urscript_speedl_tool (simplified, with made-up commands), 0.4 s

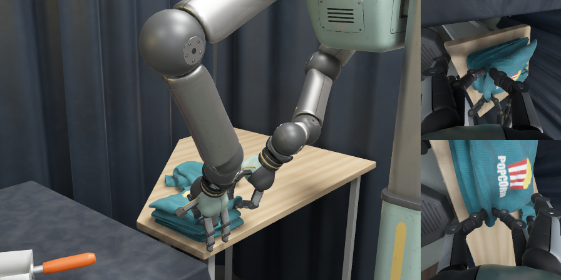R 66 535 1247, -52 80 30, -56 -59 58, 2, tips 0 -14 142, 23 77 145, 0 6 147, -23 78 145. L -21 536 1151, -21 76 61, -58 -60 55, 2, tips 0 5 144, 23 -78 145, 0 -15 146, -23 -78 145. Base. Camera 1353, 0 29 96, 100 -1 0

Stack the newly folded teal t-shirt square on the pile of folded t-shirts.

right: speedl(in_tool([-0.001, -0.002, 0.000, 0.00, 0.00, 0.00]), a=5)
right: rq_move(255)
right: set_thumb([0.000, 0.000, 0.000])
right: set_index([0.000, 0.000, 0.000])
right: set_middle([0.000, 0.000, 0.000])
right: set_ring([0.000, 0.000, 0.000])
left: speedl(in_tool([0.000, -0.003, -0.001, 0.00, 0.00, 0.00]), a=5)
left: rq_move(255)
left: set_thumb([0.000, 0.000, 0.000])
left: set_index([0.000, 0.000, 0.000])
left: set_middle([0.000, 0.000, 0.000])
left: set_ring([0.000, 0.000, 0.000])
set_base([0.000, 0.000, 0.000])
